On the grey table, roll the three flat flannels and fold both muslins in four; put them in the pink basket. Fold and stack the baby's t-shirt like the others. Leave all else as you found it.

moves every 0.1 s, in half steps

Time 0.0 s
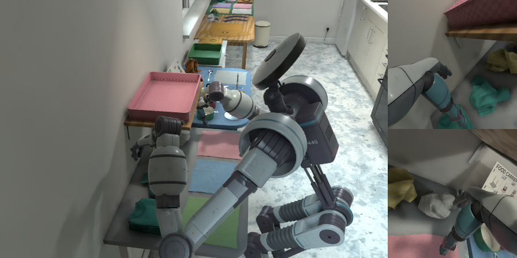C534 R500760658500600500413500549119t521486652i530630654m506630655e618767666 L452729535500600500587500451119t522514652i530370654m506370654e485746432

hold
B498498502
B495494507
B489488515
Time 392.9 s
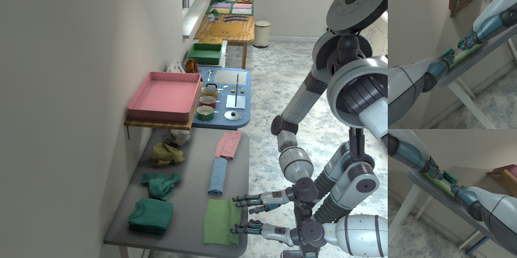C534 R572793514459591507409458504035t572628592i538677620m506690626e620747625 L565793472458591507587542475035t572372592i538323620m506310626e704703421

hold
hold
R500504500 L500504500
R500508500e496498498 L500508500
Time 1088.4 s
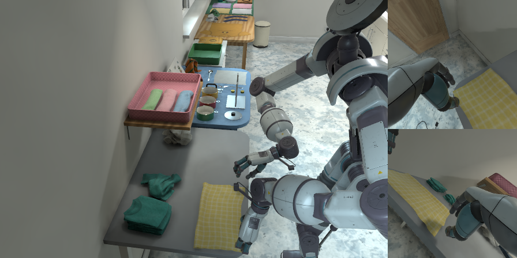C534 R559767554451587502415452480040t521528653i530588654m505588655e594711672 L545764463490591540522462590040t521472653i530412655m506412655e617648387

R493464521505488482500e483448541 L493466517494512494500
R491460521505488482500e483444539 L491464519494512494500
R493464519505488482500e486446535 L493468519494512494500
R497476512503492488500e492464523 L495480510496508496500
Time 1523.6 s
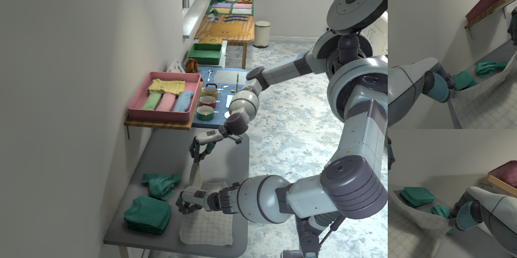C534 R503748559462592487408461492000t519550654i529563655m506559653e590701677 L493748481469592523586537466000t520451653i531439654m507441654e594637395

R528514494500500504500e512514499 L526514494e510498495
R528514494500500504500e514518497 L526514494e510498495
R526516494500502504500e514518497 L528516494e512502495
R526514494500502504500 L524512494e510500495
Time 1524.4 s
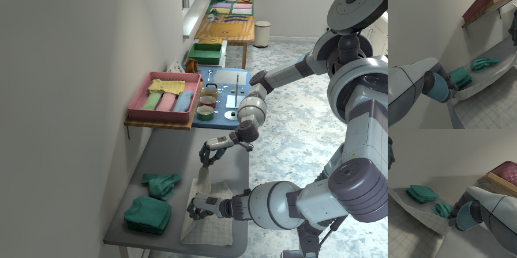C534 R514754556457590488411456492000t519550654i529563655m506559653e595707676 L503754478469592524587537467000t520451653i531439654m507441654e598637393

R526520494500502504500 L524520494e494492502
R526520494500502504500 L524520494e490492505
R528524494 L526520494e488490505
R524520494502500504500 L526520494e486490507
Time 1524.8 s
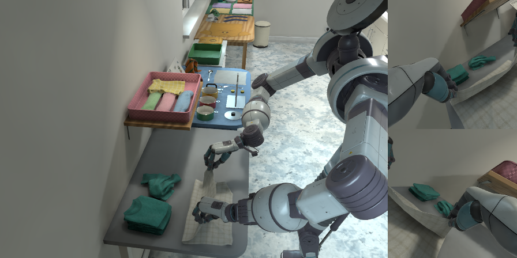C534 R519758555455589489412454492000t519550654i529563655m506559653e599711676 L509758477470592525587537467000t520451653i531439654m507441654e596635394

R526522494502500504500 L524522494498500498500e484488507
R526520492502502504500 L524522494e481486509
R528524492502502502500 L526524494e477488512
R524520494 L524520494e477486512
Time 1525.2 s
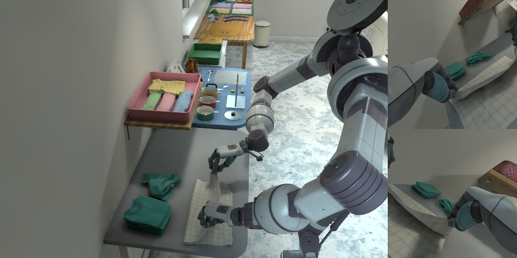C534 R524762554453588490413452492000t519550654i529563655m506560653e601714674 L514762476471593524587536467000t520451653i531439654m507441654e593633396

R524522494502500504500 L524520496500500498500e471486516
R524524496 L524522496e479494511
R524522496502502504500 L522520496
R524522496502502504500 L524522496
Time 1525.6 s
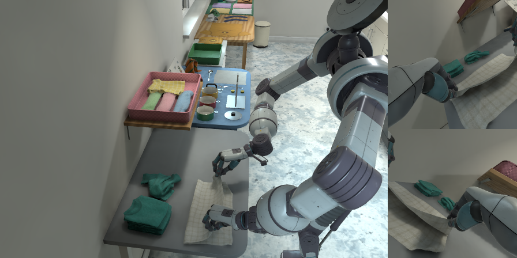C534 R529767553451587492414450492000t519550654i529563655m506560653e604717673 L518766475471593524587536467000t520451653i531439654m507441654e589632398

R524522494 L522522498500502498500
R522522496500502504500 L522522498e479498511
R524522496500502504500 L522522496498500498500e469494518
R522520496502500506500 L520520497e477498514
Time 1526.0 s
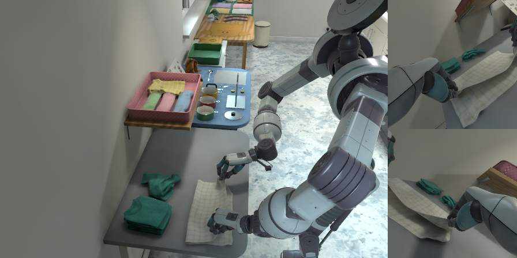C534 R534771552449585493415448493000t519550654i529563655m506559653e608721671 L523771475472593524588535466000t520451653i531439654m507441654e586633400

R512512499502500504500 L512512499e488502507
hold
hold
R500500500 L500500500
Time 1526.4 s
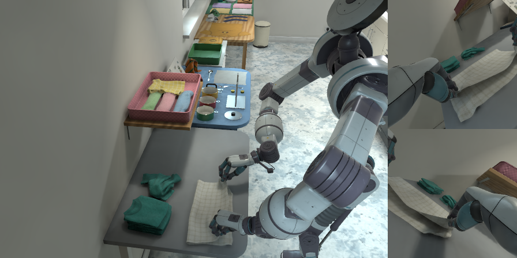C534 R535772552447585494416447492000t519550654i529563655m506559653e609722671 L525772474472593523588534466000t520451653i531439654m507441654e584633400

hold
hold
hold
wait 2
R504506500 L504506498
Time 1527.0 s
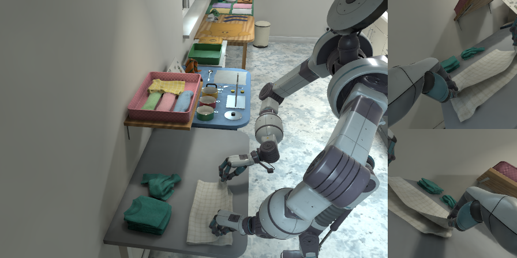C534 R536773552447585494416447492000t519550654i529563655m506559653e609722671 L525772474472593523588534466000t520451653i531439654m507441654e584633401

R508512499 L510510497498500500500
R512514499502502500500 L514514497
R510512499 L514512499496498502500
R512512497e502504496 L512514499
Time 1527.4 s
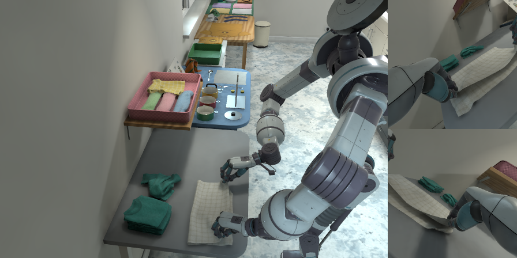C534 R538775552447585495416447493000t519550654i529563655m506559653e611724670 L527775474472594521588534466000t520451653i531439654m507441654e583634401

R512514497e502502496 L512514499
R512514499 L512516499498500500500
R514516499 L514516499e487506509
R514516499 L514516499e465500522
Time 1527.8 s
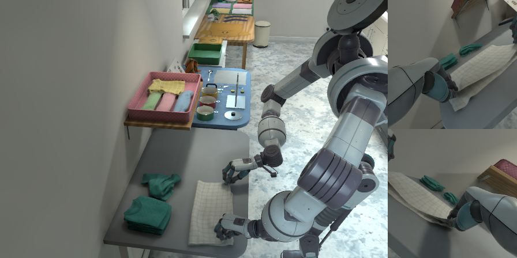C534 R540778552447585495416447493000t519550654i529563655m506559653e612724669 L530778474471594520588534466000t520451653i531439654m507441654e581636402

R512514497 L512514497e452496533
R508512499 L506510500e460494529
Le483496513
R500500500
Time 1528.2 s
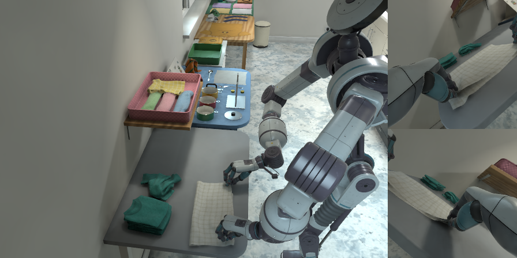C534 R541780552447585495416447493000t519550654i529563655m506559653e613725669 L531780473471594520588534466000t520451653i531439654m507441654e575635407

hold
hold
hold
R498500500
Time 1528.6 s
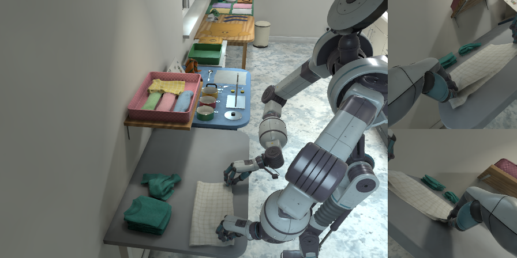C534 R542780552447585495416447493000t519550654i529563655m506559653e613725669 L531780473471594520588534466000t520451653i531439654m507441654e575635407

R498498500 L498500500
hold
hold
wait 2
L502500500498500494500
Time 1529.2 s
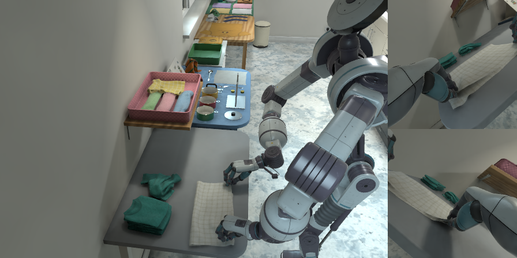C534 R541780552447585495416447493000t519550654i529563655m506559653e613725669 L531780473471594520588534466000t520451653i531439654m507441654e575635407

L504500500497500490500
L506498500495500488500
R502500500 L508500499495500490500t505468486i497521490
R500500500t505522491i500486494m500500498 L504498502t504478491i498512495m500502498
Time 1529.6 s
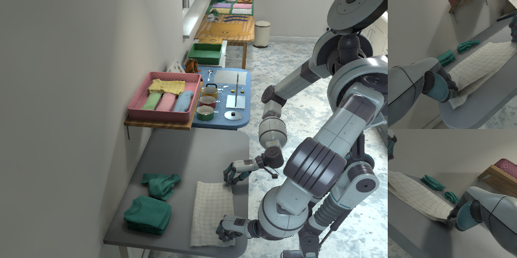C534 R541780552447585495416447493000t519550654i529563655m506559653e613725669 L532780473478596517590527465000t520451653i531439654m507441654e573632408

R498498500t503501497i500505499m500512500 L500500502t502498497i499494500m499488500
R496496500t502486500i500516500m500517501 L496498500500500498500t501513500i499483501m500484501
R496496500t502483501i499518500m500517502 Lt501516501i499481500m500485501
R494498502t501485501i499515500m500512502 L496498500t501515501i499484499m500487501
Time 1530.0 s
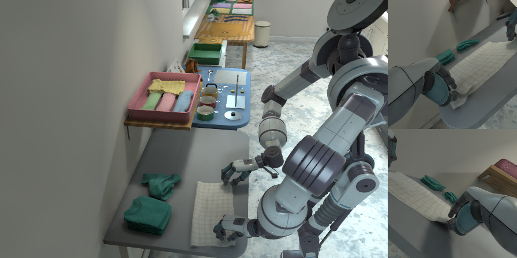C534 R541779552447585495416447493016t522540653i530577655m506576654e612725669 L532779473479596517590526465015t521460653i530424655m506425654e573631408

R494498502t500494500i500505500m500505501 L496500500t500506500i500494499m500493500
R494496502t500499500 L496498500t500501500i500499500
R496496502 L498498498
R494496502t500501500i500499500 L496498498i500501500
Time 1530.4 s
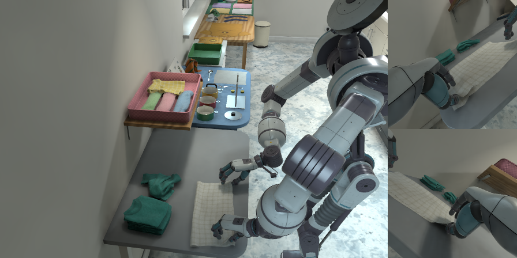C534 R540779552447585495416447493027t522534653i530582655m506581655e612725669 L531779473479596517590526465027t521466653i530418655m506419654e573631409

R496496502t500499500i500501500m500501500 Lt500501500i500499500m500498500
R499496508m500502500 L500498494
R503496516 L505496486498500496500
R507496522e503490518 L507492479t500501500
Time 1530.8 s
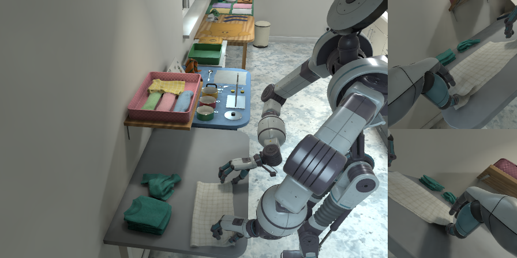C534 R540778554447585495416447493029t522533653i530583655m506583655e613724671 L531779472480597517590525465029t521467653i530417655m506417654e574630408

R511494521 L508492477498500496500
R511490521 L508490475
R511486521t500499500i500501500m500501500 L504484476500500498500t500502500i500498500m500498500e521478487
R509478521t500497500i500503500m500503500 L506476476t500503500i500497500e521474489
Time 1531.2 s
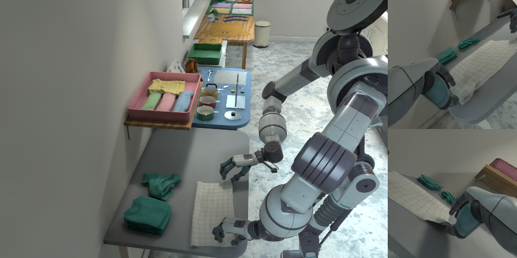C534 R542776558447585495416447493030t522533653i530583655m506583655e614722676 L533776467482597516591523465031t521468653i530417655m506416654e578626405

R509472517t500499500i500501500m500501500 L504470478t500502500i500498500e525468486
R507464516t500496500i500503500m500503500 L503462484t500504500i500496500m500497500e525464488
R503456510t500499500i500501500m500501500 L499454488t500501500i500499500m500498500e520456495
R498446504t500496500i500504500m500504500 L496446494t500504500i500496500m500496500
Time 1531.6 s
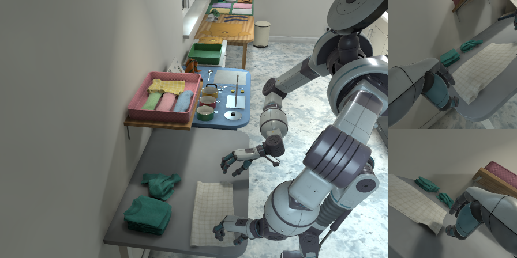C534 R543769561447585495416447493036t521530653i530586655m506586655e615718680 L534769463482597516591523465038t521471653i530413655m506413654e583619403

R494446502t500495500i500505500m500504500e484486507 L494448498t500504500m500496500
R494464500 L494464500i500497500
R498486500
hold
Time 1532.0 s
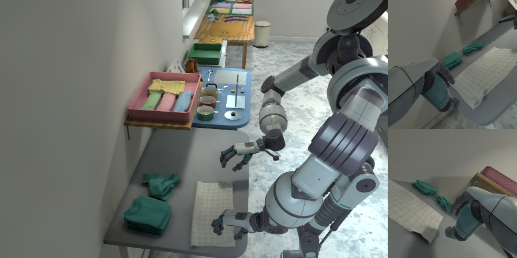C534 R543761562447585495415447493045t521525653i530591655m506590655e613716681 L533761463482597516591522465045t521475653i530410655m506409654e584611404

hold
hold
hold
Le506502496
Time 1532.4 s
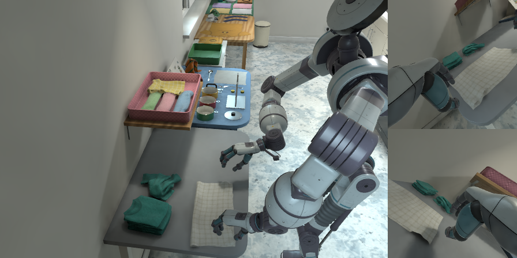C534 R543761562447585495416447493045t521525653i530591655m506590655e613716681 L533761463482597516591522465045t521475653i530409655m506409654e584611404

L500498500500502500500e513504491
L500496498500504498500e519504489
L500496498500504498500e531504480
L498496496500506498500e537512477
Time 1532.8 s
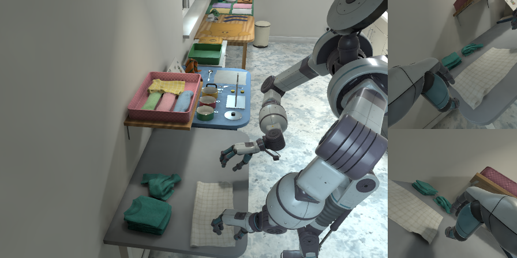C534 R543761562447585495416447493045t521525653i530591655m506590655e613716681 L533761463484597516590521462045t521475653i530409655m506409654e588612401

L500498496500508498500e542512473
L498492498500510498500e550514470
L502498500500510496500e554522468
L500496500500512498500e556528468
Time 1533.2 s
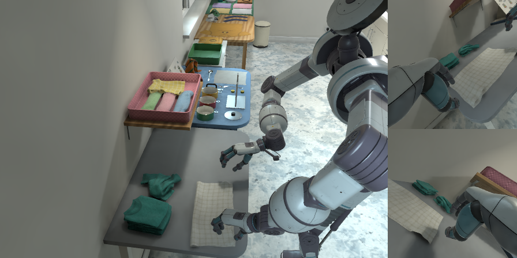C534 R543761562447585495416447493045t521525653i530591655m506590655e613716681 L533760463486598517588520456045t521475653i530409655m506409654e597615396

L500496500500514498500e560534468
L500500504500514498500e560544470
L498498506500516498500e564552470
L501502508498518496500e564558472
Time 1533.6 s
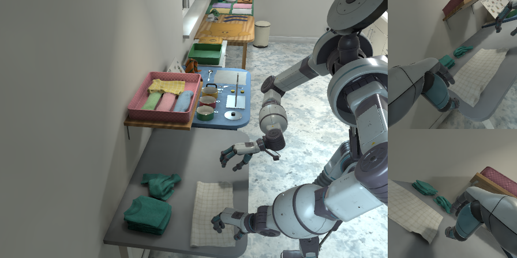C534 R543761562447585495416447493045t521525653i530591655m506590655e613716681 L533760464490598518582518446045t521475653i530409655m506409654e609623390

L499504510498518496500
L499506516498518498500
L495506518498520498500e553580486
L493506521496520498500e551590490
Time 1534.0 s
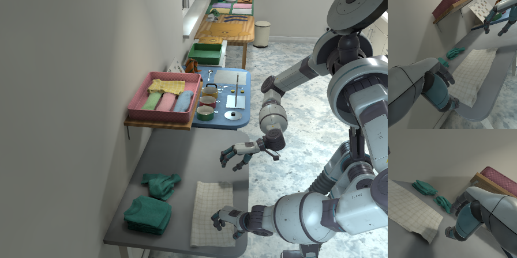C534 R542761562447585495416447493045t521525653i530591655m506590655e613716681 L533761467494598517574515435045t521475653i530409655m506409654e620636386

L492508523496522498500e546594497
L490510527496522498500e530590502
L484506533496524500500e521594509
L486508535494522498500e515594513
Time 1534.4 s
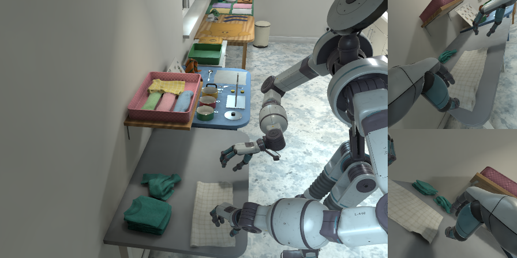C534 R543761562447585495416447493045t521525653i530591655m506590655e613716681 L531763472497599514563513424045t521475653i530409655m506409654e627655386

L484506531494520498500e507586518
L482504531494520498500e500584522
L482502533494520500500e494578524
L482502533492518501500e488574527
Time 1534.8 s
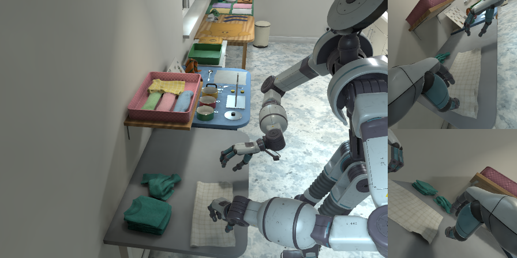C534 R543761562447585495416447493045t521525653i530591655m506590655e613716681 L527764479499600510552509415045t521475653i530409655m506409654e627672390

L478500532492518501500e484570529
L478496532494516500500e482564529
L480496529494514500500e480556529
L484496527494512500500e480548527
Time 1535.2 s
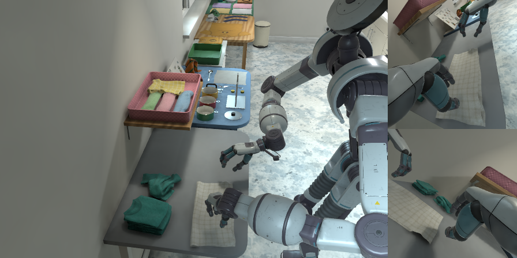C534 R543761562447585495416447493045t521525653i530591655m506590655e613716681 L523763485499600505542505409045t521475653i530409655m506409654e624686396

L484494523494512500500e480540525
L487496519496510500500e481534521
L489496517496508500500e485526517
L491496511496506500500e487518513
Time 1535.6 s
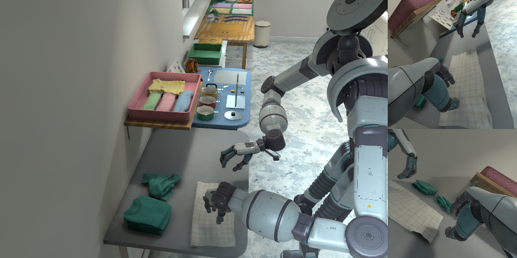C534 R543761562447585495416447493045t521525653i530591655m506590655e613717681 L521762489499600502535502406045t521475653i530409655m506409654e620693400

L493496509e491512511
hold
hold
hold
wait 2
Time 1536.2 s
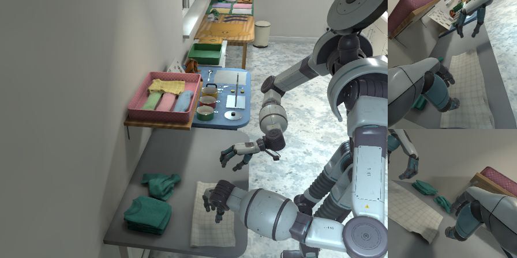C534 R543761562447585495416447493045t521525653i530591655m506590655e613716681 L520762489499600501535501406045t521475653i530409655m506409654e619694402

R487504487499512492500t500498500i500502500m500503500 L500506500t500503500i500497500m500497500
R476510476497522484500t500494500i500505500m500506500 L500512500t500507500i500493500m500494500
R470512466494528478500t500491500i500508500m500509500 L500516500t500509500i500491500m500491500
R470512468494528478500t500490500i500510500m500510500e469534428 L500516498t501511500i500490500m500490500
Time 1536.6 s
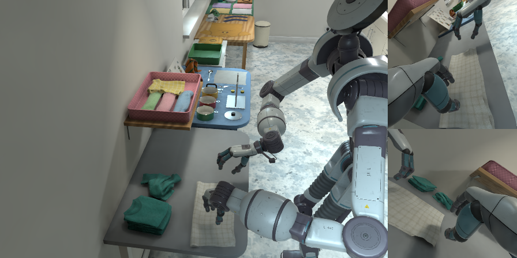C534 R539763558455589499411455504056t521520653i530596655m506597655e610722672 L520764489499600501535501406058t521481653i530403655m506403654e619695402

R470510470494530478500t500489500i500511500m500511500e469532424 L500516500t501511500i500489500m500489500
R470510470494528478500t500489500i500511500m500511500e471530424 L500516500t500510500i500490500m500490500
R470510470494528478500e477530423 L500516502
R470510470494528478500e477526421 L500516500
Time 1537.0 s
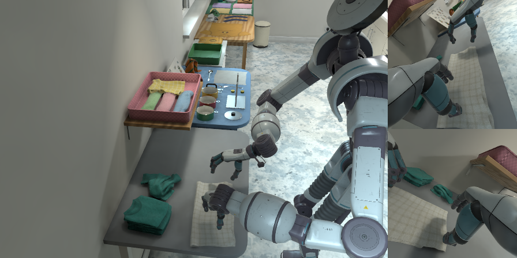C534 R533766552469595503408470524082t521507653i530609655m506610655e604728657 L520767489500600501535501406082t521493653i530390655m506390654e619697403

R472512470494530478500e479524421 L500516500
R470512470494528478500 L500516498
R470512472495528480500 L502516500
R470510472495528480500 L500514500
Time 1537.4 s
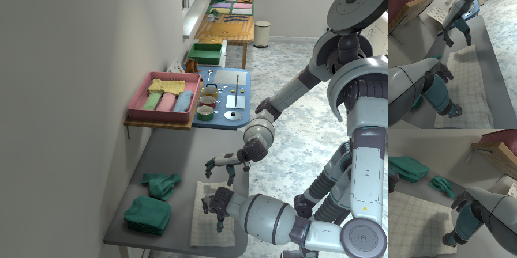C534 R528769546485599503411485543084t521506653i530610655m506611655e600732641 L520770489500600501535501406084t521494653i530390655m506390654e620698404

R472514474494528478500 L500514500
R476514478495526480500 L500514500
R483518485497516488500 L500516500
R491518491500506496500 L500518500
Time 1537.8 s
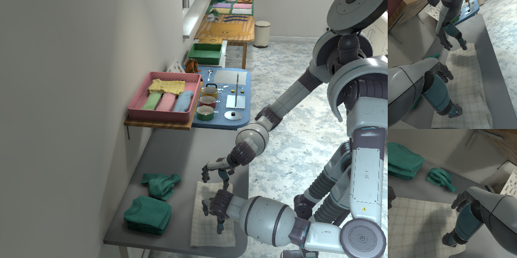C534 R524772542499600501419499558084t521506653i530610655m506611655e598735628 L520774489500600501535501406084t521494653i530390655m506390654e620700405

R496520496e498498496 L500516500
R500522498 L500516502
R500524500 L500516500
R500524500 L500518500
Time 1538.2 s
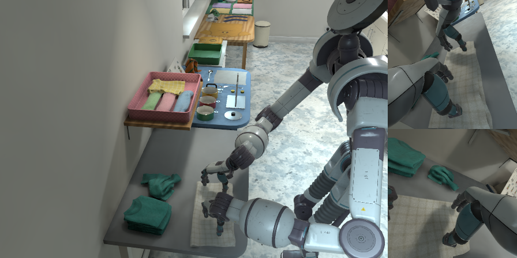C534 R523776541499600501419498559084t521506653i530610655m506611655e599735627 L520777489499600501535501406084t521494653i530390655m506390654e620701406

R498522500 L500518500
R500520500 L500516500
R500514500 L502510500
hold
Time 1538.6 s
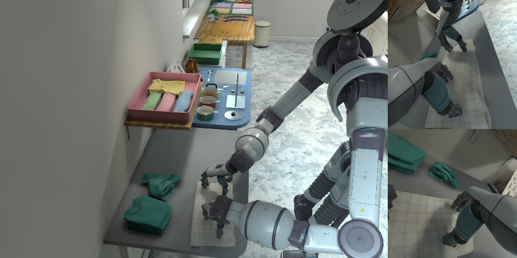C534 R523780541499600501419498558084t521506653i530610655m506611655e600736627 L520780489500600501535501406084t521494653i530390655m506390654e621703407

R500500500 L500500500
hold
hold
hold
R500504500 L501504514
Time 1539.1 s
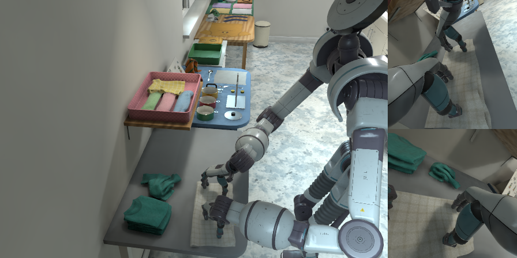C534 R523780541498600501419498558084t521506653i530610655m506611655e600736627 L520780489499600501535501406084t521494653i530390655m506390654e621703407

R500508500 L502508526
R500512500 L502512524
R500512500 L499510510
R500510500 L500510502
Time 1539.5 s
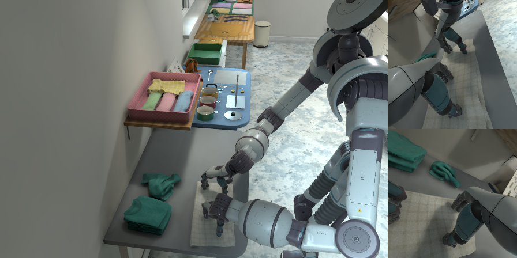C534 R523783541499600501419498559084t521506653i530610655m506611655e600736627 L520782493499600501535501406084t521494653i530390655m506390654e620705409

R500508500 L502508500
R494506502500492500500e493494513 L508506501500492500500
R488506505500484500500e488490525 L514506503500484500500t501501500
R482504507500480500500t501500500 L520506505500480500500
